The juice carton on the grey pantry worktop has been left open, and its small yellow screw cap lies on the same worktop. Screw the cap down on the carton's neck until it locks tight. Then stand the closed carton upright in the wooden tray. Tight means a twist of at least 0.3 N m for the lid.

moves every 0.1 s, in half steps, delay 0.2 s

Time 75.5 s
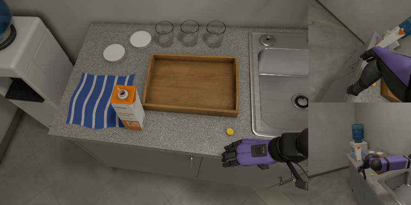C560 R547683292501600500401500513093t515490622i521603619m504605623r487605619l472601598e624629341

hold
R500494500
R500480500e500482500
R500464500e500464500
R500454500e499456498
R500452500e499458498
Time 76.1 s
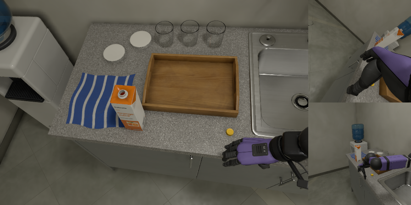C560 R547679292501600500401500513093t515490622i521603619m504605623r487605619l472601598e623628341

R500454500e499458498
R500466500e501460502
R500484500e501470504
hold
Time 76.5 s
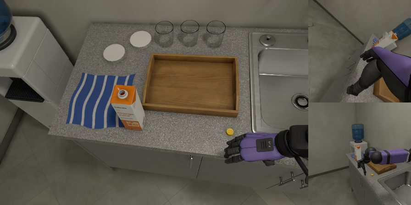C560 R547669292501600500401500513093t515490622i521603619m504605623r487605619l472601598e623618341

hold
hold
hold
hold
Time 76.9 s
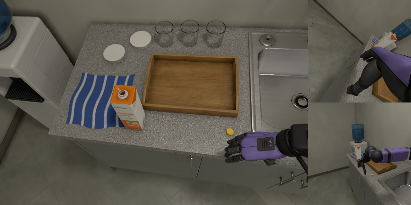C560 R547669292501600501401501513093t515490622i521603619m504605623r487605619l472601598e624615341

B507500500
B521499500
B537499500
B548499500
B551498500
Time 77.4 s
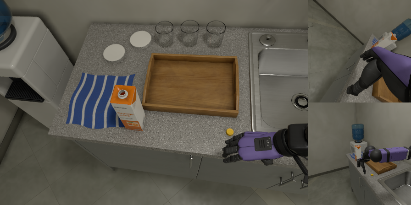C560 R543669292501600500401501513093t515490622i521603619m504605623r487605619l472601598e620615342

B547498500
B536499500
B520499500
hold
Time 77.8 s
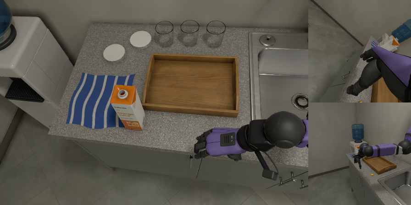C560 R522668296500600501401500513093t515490622i521603619m504605623r487605619l472601598e599615345

hold
hold
hold
hold
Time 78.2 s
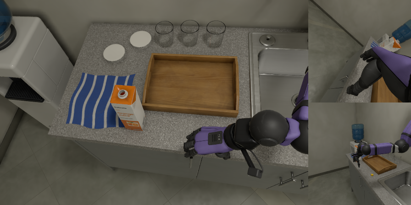C560 R517668297501600500401501513093t515490622i521603619m504605623r487605619l472602598e594615346

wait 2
Ri501500500r500493502l500499501
Ri502500500m501500500r500469502l501484506
Rm502500500r502440484l505455503
Rm502500500r503438461l508440484
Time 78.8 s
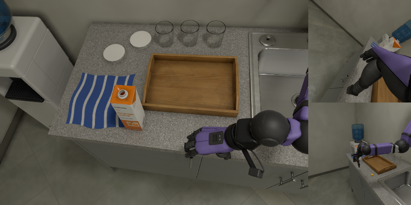C560 R518668297501600500401501513093t515490622i522603619m504605623r487594622l472597601e594615346

Ri501500500r501460458l508453470
Rr501487478l505476473
Rr501498494l503492484
Rr501499497
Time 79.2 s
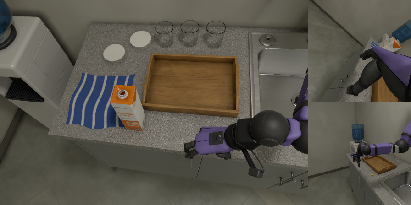C560 R517668297501600500401501513093t515490622i524603619m506605623r490533584l479537583e594615346

R493500501500496500500t500509500i500493502m500492500r501499495l502499495
R478502502500490503500t500512500i500490503m500488500
R464504503500480503500t500511500m500488500
R454506504501472504500t500511500i500493502m500488500
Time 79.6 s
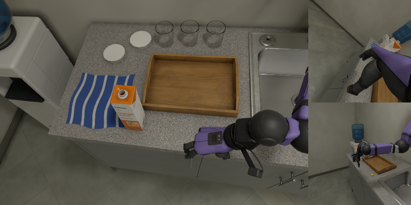C560 R516668297500600500401500511090t515495622i524600620m506601623r491532579l481532571e594615347

R451506506499466506500t500512500i500489501m500488500
R455508508497464505500t500510500i500488501m500488500
R466510512498462504500t500507500i500487500m500488500
R478508510499462506500t500505500i500489500m500495500
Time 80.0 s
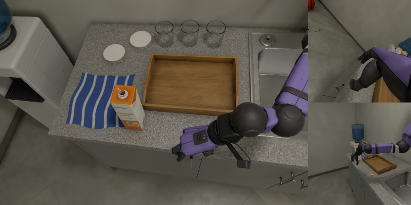C560 R507670298497600501401498489061t515510622i524587623m506585623r492532578l482533570e593617353

R489508512498462504500t500505500i500496500m500495500
R498510514498462504500t500506500i500497500
R508512519500462503500t500500499i500497500m500496499
R519512521500462500500t501514496i499489498m500489497r500499496l501499498
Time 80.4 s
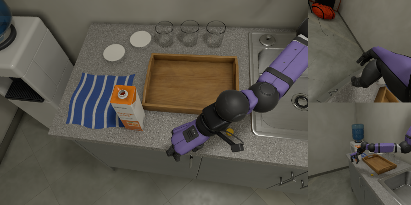C560 R502672300495600500408495462044t515517622i524576623m506576623r492532578l482532570e593620363

R529510523500462500500t500501500i500499500m501500500r500500499l501500500
R538512526500462500500t500500501i500503500m500503501l500500501
R549514530499462498500r500500501
R556514532500462497500
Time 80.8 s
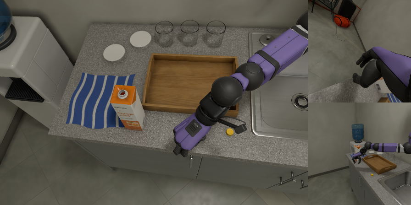C560 R507674305494600499422495438032t516524621i523570622m506570622r492531577l482532569e597623372

R566514534500462497500
R571514538500462497500
R578514543502462496500
R585512545503462495500
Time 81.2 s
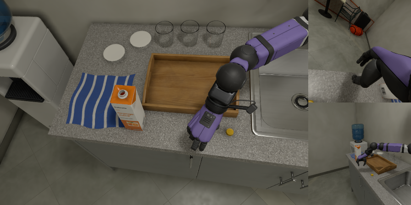C560 R520677312496600498443496418038t515521622i524574623m506574623r492531578l481532570e603624379

R584512543503464495500
R577512541503468495500
R559508532502476496500
R540504521502484496500
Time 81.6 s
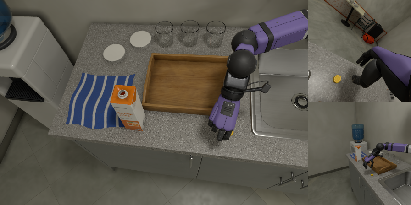C560 R538680321498600499467499406038t515521622i524574623m506574623r492531578l481532570e610625383

R522502511
R507500505
R503500500500498500500
hold
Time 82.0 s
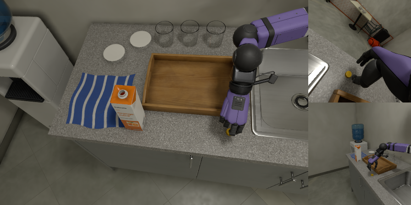C560 R545680325500600500476500403038t515521622i524574623m506574623r492531578l481532570e613625384

hold
R498516501
R498534501
R500546503
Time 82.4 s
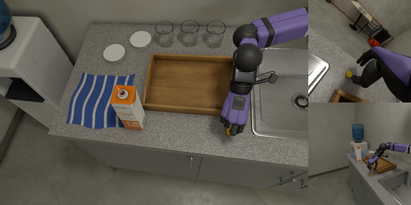C560 R545681325500600500477500403038t515521622i524574623m506574623r492531578l481532570e613625384

R498550501
R500544500
R501536502
R501524502
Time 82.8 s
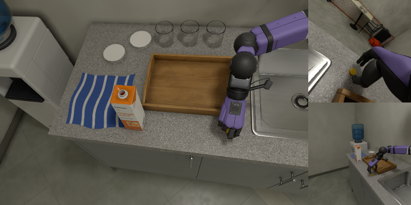C560 R545691325500600500477500403038t515521622i524574623m506574623r492531578l481532570e614625384

R500514500
hold
hold
hold
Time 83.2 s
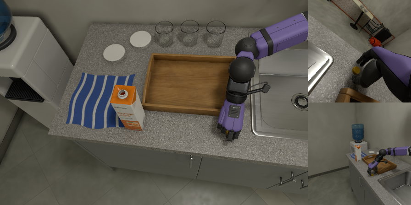C560 R545695326500600500477500403038t515521622i524574623m506574623r492531578l481532570e614625384

hold
R501502502
R501506502
R504510502
R504510502
R503510503
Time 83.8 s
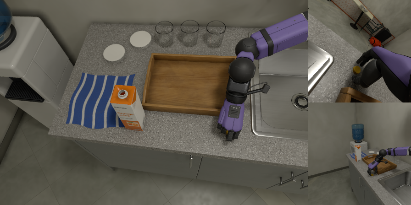C560 R545696326500600500477500403038t515521622i524574623m506574623r492531578l481532570e615625384

R498510501500502500500
R500500500500500500500t499500500
Rt498501500
hold
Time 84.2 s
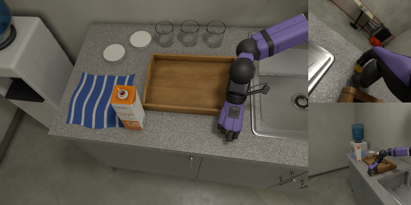C560 R546697326500600500476500403039t516520622i524574623m506574623r492531578l481532570e615625384

hold
R500500500
hold
Rt500504500i500497500m500496500
R500500500500502500500t500505500i500496500m500495500
R500502500t500505500m500495500
Rt500504500i500497500m500495500
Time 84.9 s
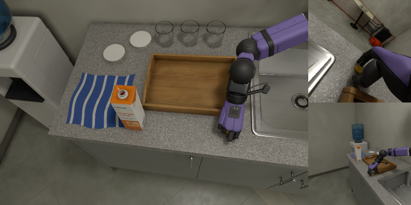C560 R546697326500600500477500403037t515522622i524574623m506573623r492531578l481532570e615625384

Rt500504500i500497500m500495500
Rt500505500i500497500m500495500
Rt500505500i500497500m500495500
Rt500501500i500497501m500499500
